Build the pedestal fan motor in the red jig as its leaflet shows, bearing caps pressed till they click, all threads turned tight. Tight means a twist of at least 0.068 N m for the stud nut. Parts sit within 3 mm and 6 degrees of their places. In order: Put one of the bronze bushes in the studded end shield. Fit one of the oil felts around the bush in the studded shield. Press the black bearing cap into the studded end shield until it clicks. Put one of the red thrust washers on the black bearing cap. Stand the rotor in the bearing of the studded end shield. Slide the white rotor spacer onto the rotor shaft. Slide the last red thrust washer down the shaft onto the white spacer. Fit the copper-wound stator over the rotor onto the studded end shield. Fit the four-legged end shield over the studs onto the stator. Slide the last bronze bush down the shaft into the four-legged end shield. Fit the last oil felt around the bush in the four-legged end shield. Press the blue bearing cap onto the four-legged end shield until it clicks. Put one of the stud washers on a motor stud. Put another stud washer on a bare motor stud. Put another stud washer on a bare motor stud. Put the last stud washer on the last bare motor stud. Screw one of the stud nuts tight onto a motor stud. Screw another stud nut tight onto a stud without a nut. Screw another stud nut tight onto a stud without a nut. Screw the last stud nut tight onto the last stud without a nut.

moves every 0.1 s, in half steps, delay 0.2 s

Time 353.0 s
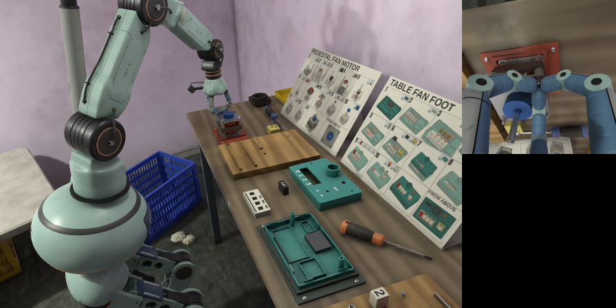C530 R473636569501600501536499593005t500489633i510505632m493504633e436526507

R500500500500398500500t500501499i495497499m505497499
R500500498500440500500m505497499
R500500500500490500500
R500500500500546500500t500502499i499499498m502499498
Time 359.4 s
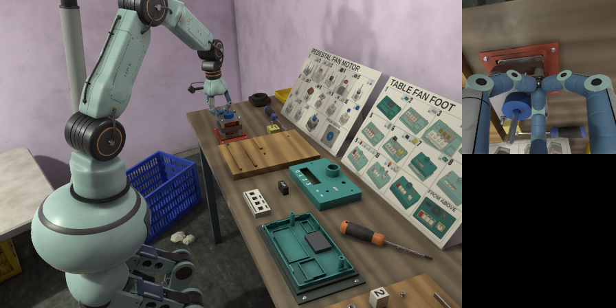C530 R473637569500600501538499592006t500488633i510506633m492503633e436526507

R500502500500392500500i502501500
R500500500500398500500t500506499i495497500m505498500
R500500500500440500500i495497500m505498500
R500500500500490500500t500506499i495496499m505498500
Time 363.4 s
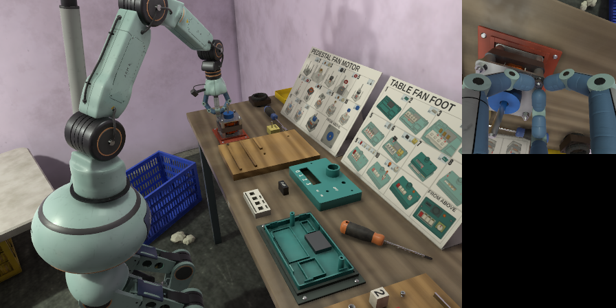C530 R473637570500600501474500597012t500485634i513508634m490506633e436526507

R500500500500546500500t500502499i497498498m502499498
R500502500500588500500t500504496i494496495m505497495
R500502502500608500500
R500502502500606500500t500503498i496498497m503498497
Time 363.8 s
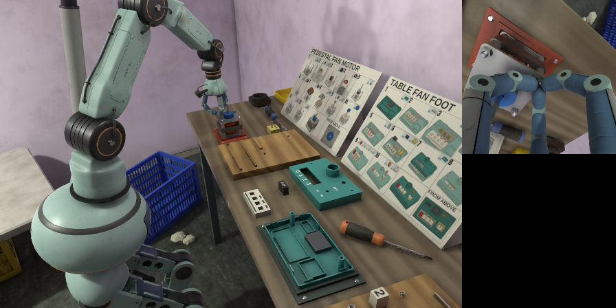C530 R473636569500600501473499596005t500489634i510506634m493504634e436526507

R500502502500562500500t500501500i499500500m501500500
R498502502500510500500t500499501i501501501m499501501
R498502502500454500500t500497501i503502501m497502501
R500502502500410500500t500497500
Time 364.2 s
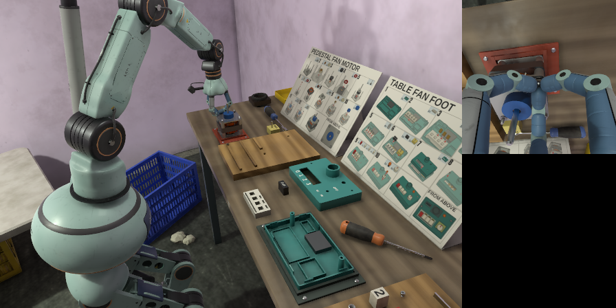C530 R473637569501600500538499592004t500488633i510505633m493503633e436526507

R500502502500392500500m498502500
R500500500500398500500t500506499i494497499m505497499
R500500500500440500500i494497499m505497499
R500500500500492500500i494497499
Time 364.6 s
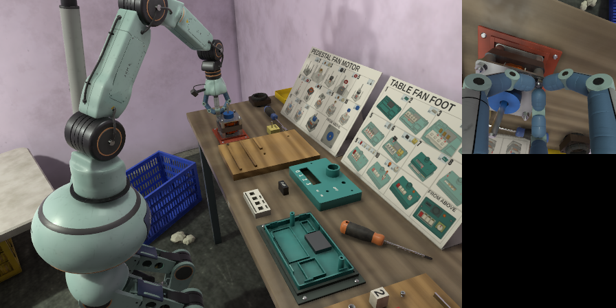C530 R473637570501600501484499599011t500486633i513507634m490505633e436526507

R500502500500546500500t500502498i497497497m503499497
R500502500500590500500t500504496i494496494m505497495
R500502500500610500500
R500502500500604500500
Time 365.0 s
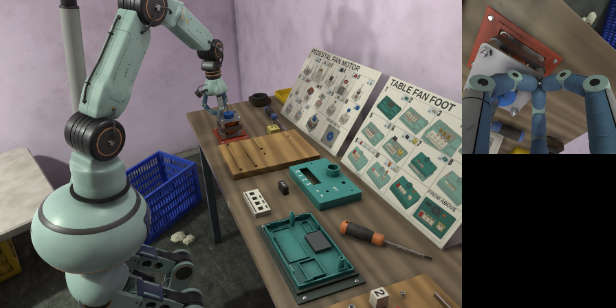C530 R473636570501600501472499596005t500489634i510506634m493504634e436526507

R500500500500566500500t500505496m506498496
Rt500506496i494495496m507497496
Ri494495495m508497495
Rt500507495i493494494m509497494
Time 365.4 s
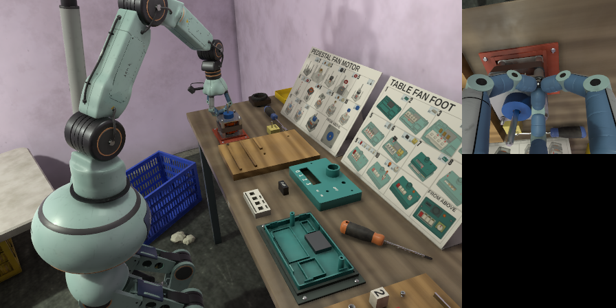C530 R473637569501600500539499592005t500488633i509506633m492503633e436526507

Rt500505496i494495495m507497495
R500500502500498500500t500502499i498498499m502499499
R500500502500488500500t500499500i501501500m499501500
R500500502500450500500t500497500i503502500m497502500
R500502500500410500500
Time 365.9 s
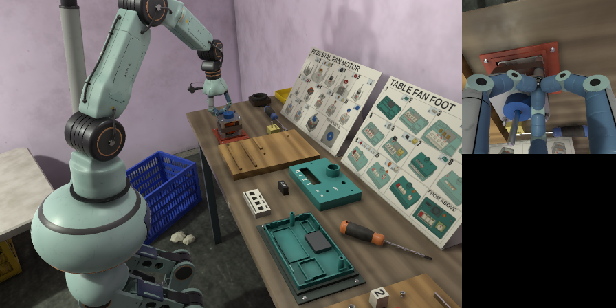C530 R473637569501600500539499592005t500488633i509506633m492503633e436526507

R500502500500394500500i502501500
R500500500500400500500t500506500i496497500m505498500
R500500500500440500500m505498500
R500500500498490500500m505498500
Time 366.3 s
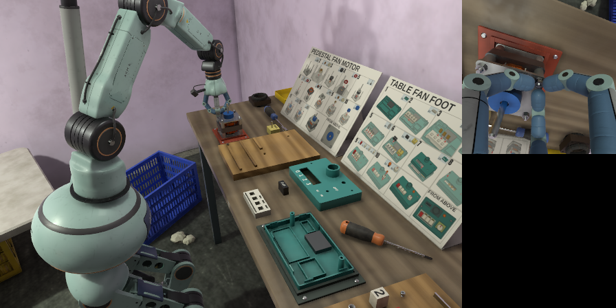C530 R473637570501600501475499597011t500485633i512507633m490505633e436526507

R500500500498546500500t500502498i497497497m502499498
R500502500500590500500t500504495i494496494m505497495
R500502500500608500500
R500502500500602500500t500504497i495497496m504498497
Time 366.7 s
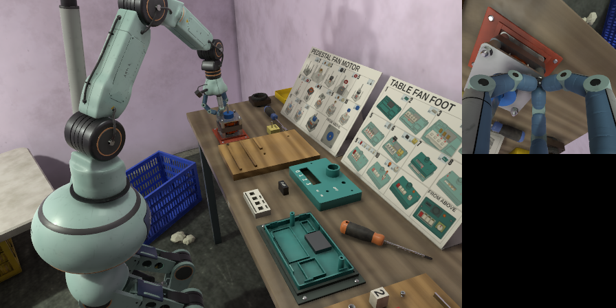C530 R473636570501600500473500596005t500489635i510506634m493504634e436526507

R500500500500560500500t500502500i499499500m502500500
R498500502500508500500t500499501i501501501m499501501
R498502502500454500500t500497501i503502501m497502501
R498502502500412500500t500496500i504502500
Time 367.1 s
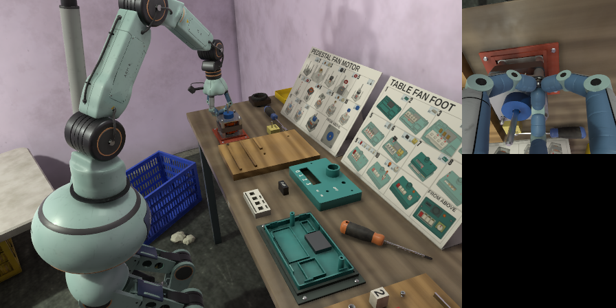C530 R473637569500600500538500593006t500488634i510506633m492503633e436526507

R500502500500392500500i502501500m498502500
R500500500500398500500t500507498i494496499m506498499
R500500500500438500500t500507498i495496499
R500500500500490500500t500507499i494497499
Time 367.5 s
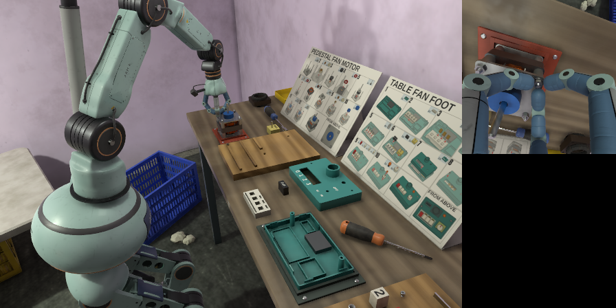C530 R473637570501600500475500597012t500484634i513508634m490505634e436526507

R500500500500548500500t500502498i497498497m503498497
R500502500500590500500t500504496i494496494m505497494
R500502500500608500500m505497495
R500502500500604500500t500503498i496498497m503498497
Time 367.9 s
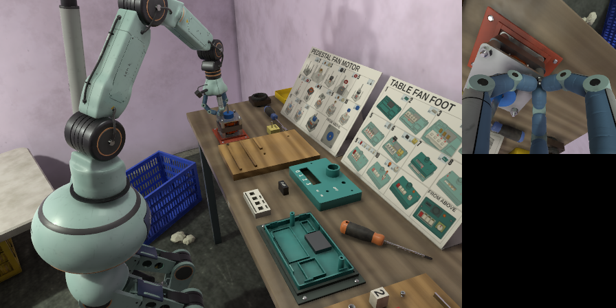C530 R473637570501600500473500596005t500489634i510506634m493504634e436526507

R500502500500560500500t500501500i499500500m501499500
R500502502500510500500t500499501i501501501m499501501
R500502502500452500500t500497501i504502501m497502501
R500502502500410500500t500496501i504503501
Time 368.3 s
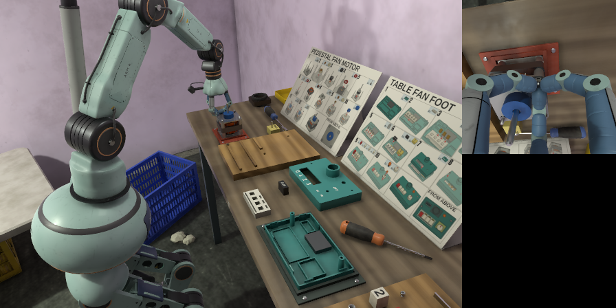C530 R473637569501600500539500592004t500488633i510505633m493504633e436526507

R500502500500392500500
R500500500500398500500t500506499i494497499m505497499
R500498500500438500500i494497499
R500500500500490500500i494497499
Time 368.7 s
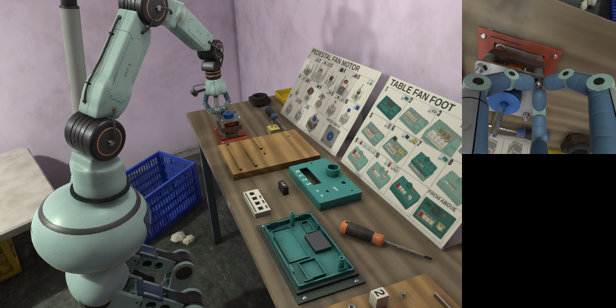C530 R473637570501600500485500599012t500485634i513508634m491506634e436526507

R500502500500546500500t500502498i497498497m502498498
R500502500500590500500t500504496i494496495m505496495
R500502500500608500500
R500502500500604500500t500504497i496497497m504498497
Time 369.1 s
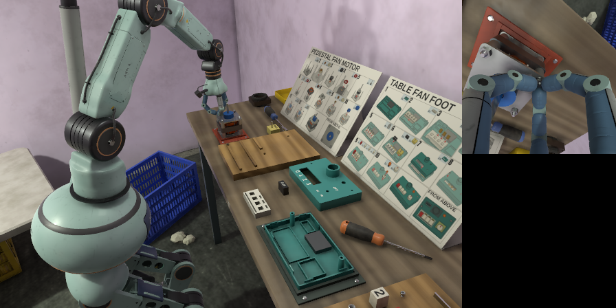C530 R473637570501600501473500596005t500489634i510506634m493504634e436526507

R500500500500562500500t500501499i499499499m502500499
R500500502500510500500t500499500i502501500m499501500
R498500502500454500500t500497500i504502500m497502500
R498502500500410500500t500497500
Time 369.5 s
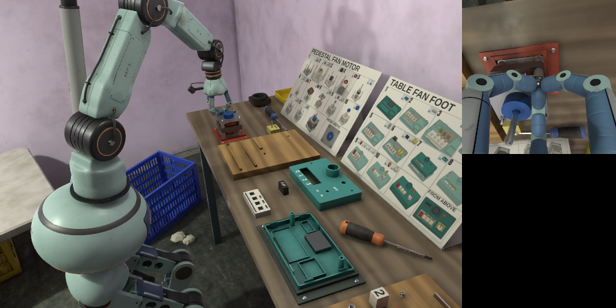C530 R473637569501600500538500592005t500488633i510506633m493504633e436526507

R500502500500394500500i502501501
R502500500500400500500t500506499i495497499m505497499
R500500500500440500500i495497499m505497499
R500500500500490500500t500506499i495497499
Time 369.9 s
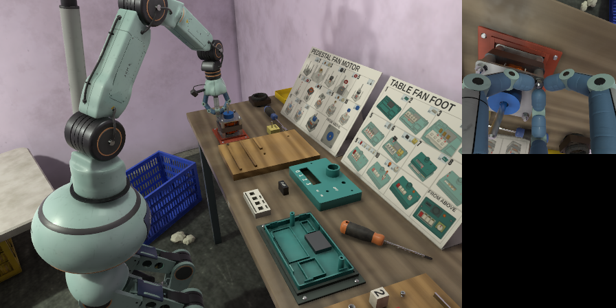C530 R473637570501600501475500597012t500485634i513508634m490505633e436526507

R500500500500546500500t500502498i497498498m503499498
R500502500500590500500t500504496i495496495m506497495
R500502500500608500500
R498500500500602500500t500503498i496497497m504498497
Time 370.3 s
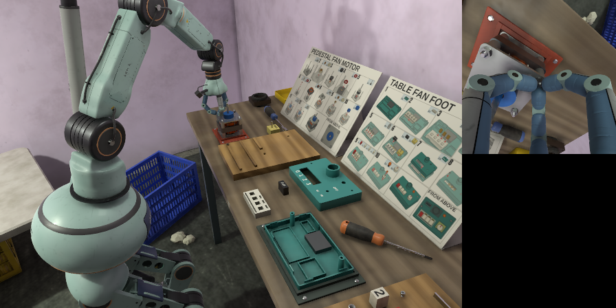C530 R473637570501600501482500598006t500488634i511506634m493504633e436526507

R498500502500558500500t500501499i498499499m501500499
R498500502500510500500t500499500i501501500m499501500
R498500502500454500500t500497500i503502500m497502500
R500502502500410502500i504502501
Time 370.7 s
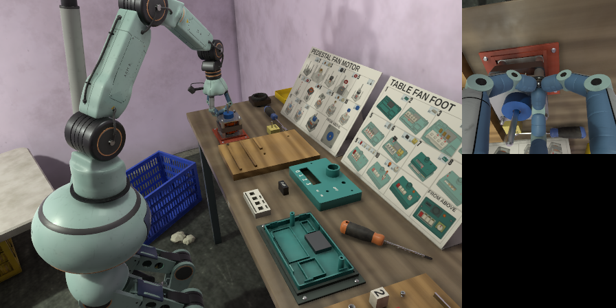C530 R473637569501600500538500592006t500488633i510506633m492504633e436526507

R500502500500392502500i502501501
R500500500500396500500t500506500i495497500m505498500
R500498500500440500500t500506499
R500500500500490500500t500506500i494497499
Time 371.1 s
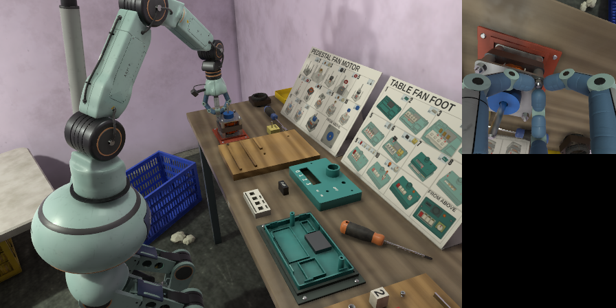C530 R473637570500600500475500597012t500485633i513508634m490505633e436526507

R500502500500546500500t500502498i497498498m502499498
R500502500500590500500t500504496i494496494m505497495
R500502500500610500500t500504496
R500502500500602500500t500503498i496498497m503498497
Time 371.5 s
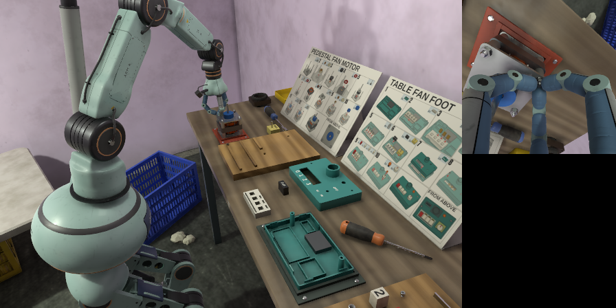C530 R473637570500600501472499596005t500489634i510506635m493504634e436526507

R500502500500562500500t500501500i499500500m501499500
R500502502500510500500t500499501i501501501m499501501
R500502502500454500500t500497501i503502501m497502501
R500502502500410500500t500496500i504502501m497502500
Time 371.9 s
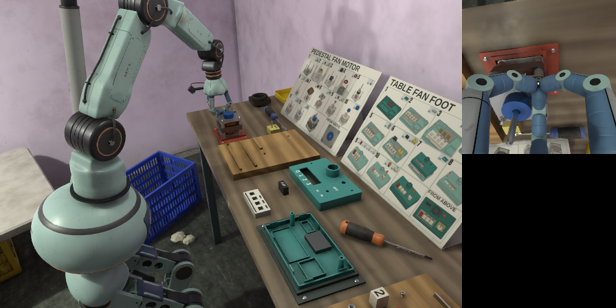C530 R473637569500600501538499592004t500488633i510505633m493504633e436526507

R500502500500392500500t500497500
R500500500500398500500t500506499i494497499m505497499
R500500500500440500500t500506500i494497499m505497500
R500500500500490500500t500506500i494497499
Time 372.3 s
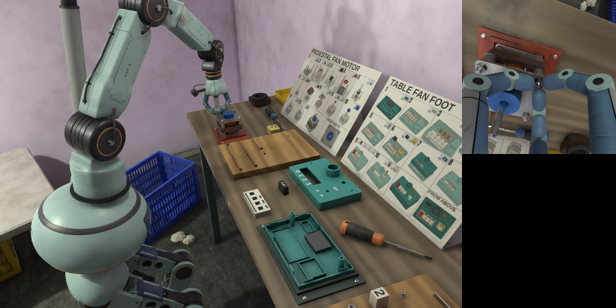C530 R473637570500600501484499599011t500485633i513507634m491506633e436526507

R500502500500546500500t500502498i496498497m502499498
R500502500500590500500t500504496i494496494m505497495
R500502500500608500500
R500502500500604500500
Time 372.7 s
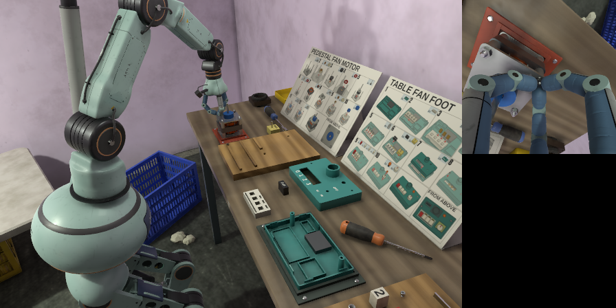C530 R473637570500600501482499598005t500488634i510506634m493504633e436526507

R500502500500564500500t500506496m506497495
R500500502500522500500i494495495m507497495
Rt500507495i493495495m508497494
hold
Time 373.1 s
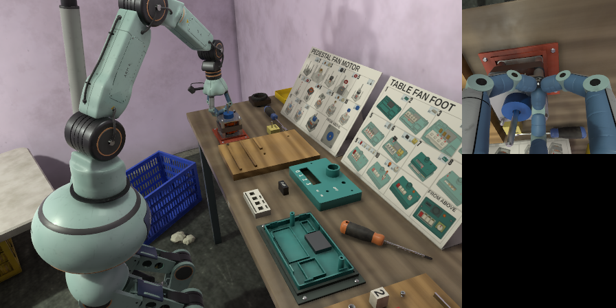C530 R473637569500600501539499592005t500488633i509506633m492503633e436526507

Rt500506496i494496496m507497495
R500500502500496500500t500502499i498498499m502499499
R500502502500486500500t500499500i501500500m499501500
R500502502500450500500t500497500i503501500m497502500
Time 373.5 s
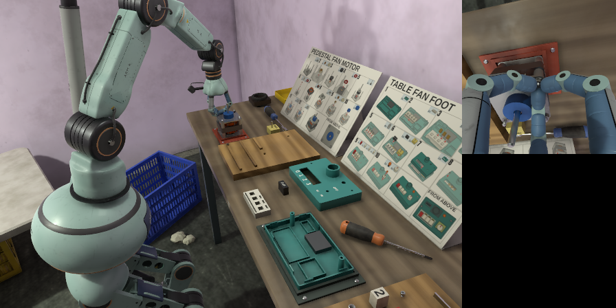C530 R473637569500600501541499591004t500488633i509506633m492503633e436526507

R500502502500410500500t500497500
R500500500500394500500
R500500500500398500500t500506499i495497499m505498500
R500500500500438500500i495497499m505498500
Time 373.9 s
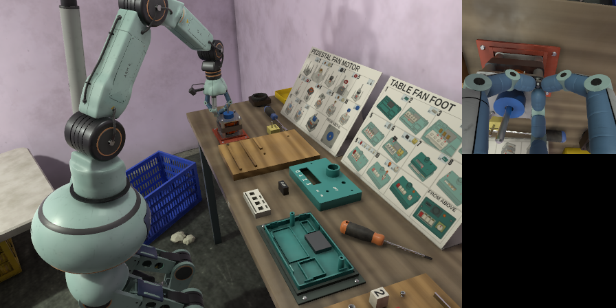C530 R473637570500600501505499600009t500486633i511507633m490505633e436526507

R500500500500490500500i498498500m505498500
R500502500500548500500t500502498i497497497m502499498
R500502500500590500500t500505496i493495494m506497495
R500502500500608500500t500508494i489493491m509494492
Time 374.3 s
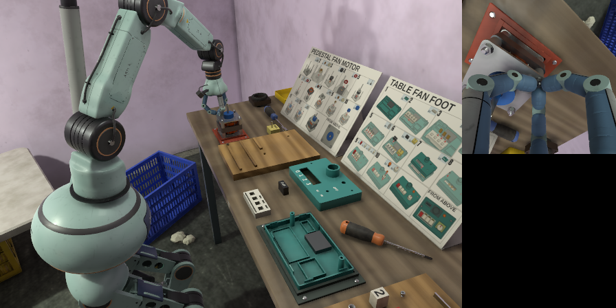C530 R473637570500600501465499594005t500488634i510506634m493504634e436526507

R500502500500602500500t500507495i491494493m508496493
R500502500500560500500t500502498i497498498m503499498
R500500502500508500500t500499500i502500500m500501500
R500500502500454500500t500497500i504501500m498503500
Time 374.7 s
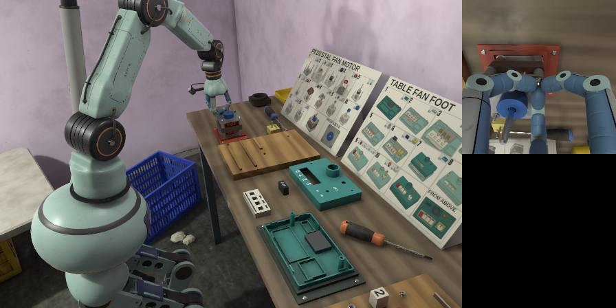C530 R473637570500600501532499595005t500488633i509506633m492503633e436526507

R500502500500412500500t500497500
R500502500500394500500
R500500500500398500500t500506500i495497500m504497500
R500500500500440500500i495497500m504497500
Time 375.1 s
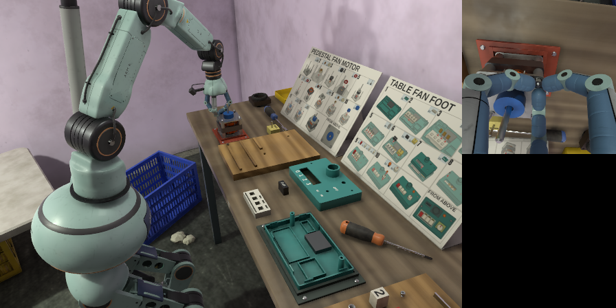C530 R473637570500600501494499600010t500485633i512507633m491505633e436526507

R500500500500492500500m505497500
R500500500500548500500t500502498i497498497m503499498
R500502500500590500500t500504496i494496495m505497495
R500502500500608500500
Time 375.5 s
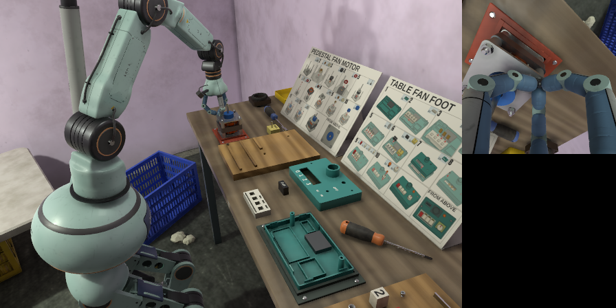C530 R473637570500600501461499592005t500489634i510506634m492504634e436526507

R500502500500600500500t500504497i495497497m504498497
R500500502500562500500t500501499i499499499m502500499
R498500502500510500500t500499500i501501500m499501500
R498502502500454500500t500497500i503502500m497502500
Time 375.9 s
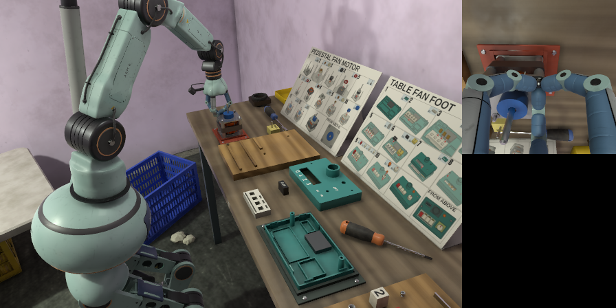C530 R473637569500600501531499595005t500488634i510506633m492504633e436526507

R500502502500410500500i504502501
R500500500500392500500i502501501m498502501
R500500500500400500500t500507499i495497499m505498500
R500500500500442500500t500507499
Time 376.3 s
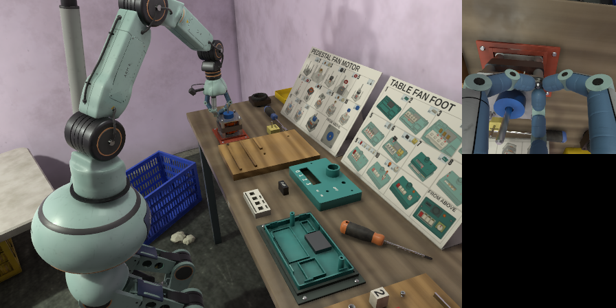C530 R473637570500600501505499600010t500485634i512507634m490505633e436526507

R500500500500490500500t500506499i494496499m505497499
R500500500500544500500t500502497i497498497m503498497
R500502500500584500500t500504496i494496495m505497495
R500502500500600500500
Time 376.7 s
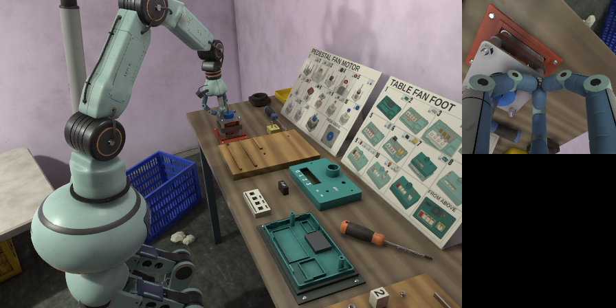C530 R473637570500600501462499592005t500489634i510506634m493505634e436526507

R500502500500596500500t500503498i496498497m503498497
R500502502500558500500t500501500i499500500m501499500
R500502502500508500500t500499501i501501501m499500501
R500502502500456500500t500496501i503502501m497502501
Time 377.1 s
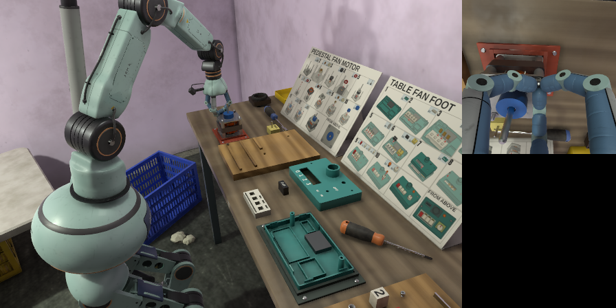C530 R473637569500600501528499596004t500489633i510505633m493505633e436526507

R500502502500416500500i504502501m497502500
R500502502500398500500t500497500i503502500
R500500500500404500500t500507499i494497499m505497499
R500500500500442500500t500507499i494497499m505497500
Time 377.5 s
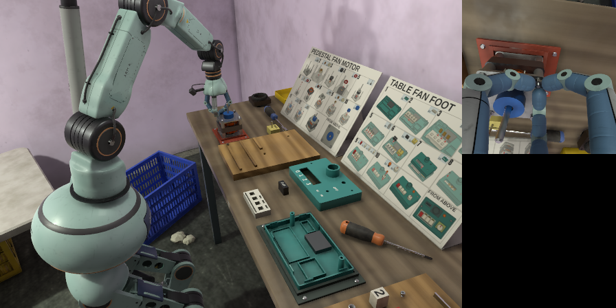C530 R473637570500600501503499600010t500485634i512507634m491506633e436526507

R500500500500490500500t500506499
R500500500500544500500t500502498i497498497m502498498
R500502500498586500500t500504496i494496495m505497495
R500502500498600500500
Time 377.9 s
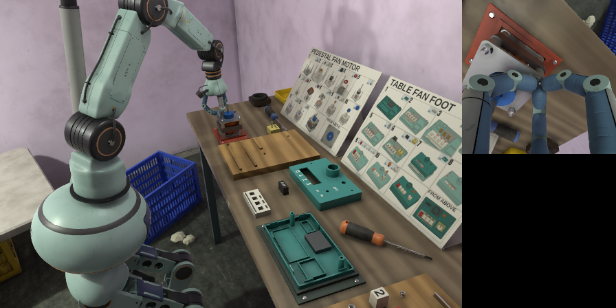C530 R473637570500600501461499592005t500488634i510506635m493505634e436526507

R500502500500596500500t500504497i496497497m504498497
R500500500500558500500t500502499i499499499m501500499
R498500500500508500500t500499501i501501501m499501501
R498502502500456500500t500497500i503502500m497502500
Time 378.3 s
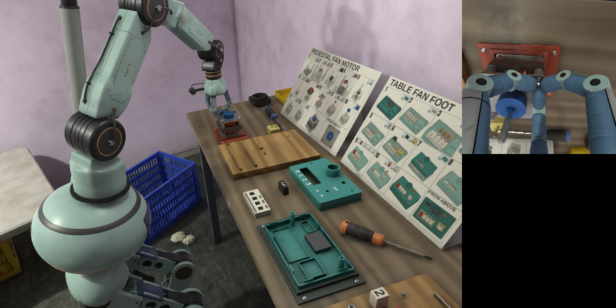C530 R473637570500600500528500596005t500488634i510506633m493504633e436526507

R500502502500416500500t500496500i504502500
R500500500500400500500i503501500
R500500500500406500500t500507499i495496499m505497500
R500500500500444500500t500507499i495497499m505497500
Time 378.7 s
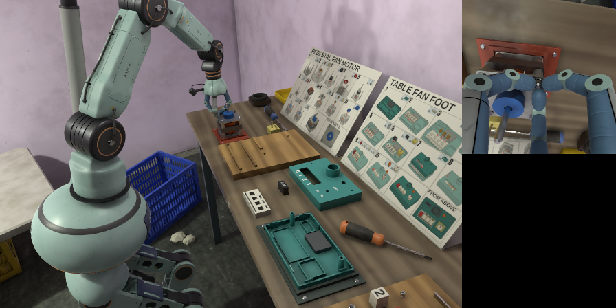C530 R473637570500600500493500600011t500485634i512508634m491506633e436526508

R500500500500492500500t500506499i495497499m505497499
R500500500500544500500t500502498i497498497m503498497
R500502500500584500500t500504496i494496495m505497495
R500502500500602500500
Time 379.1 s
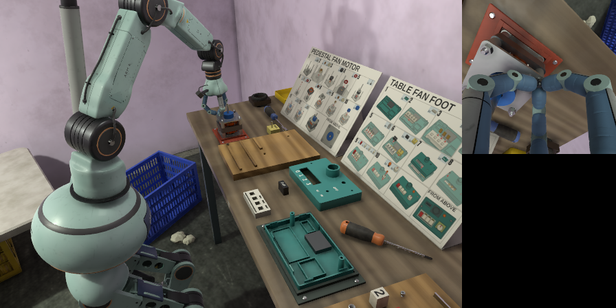C530 R473637570500600500462500592006t500488634i510506634m493504634e436526507

R500502500500594500500t500504498i495498497m504497497
R500502502500558500500t500501500i499500500m501499500
R498502502500510500500t500499501i501501501m499500501
R498502502500456500500t500496501i504503501m497502501
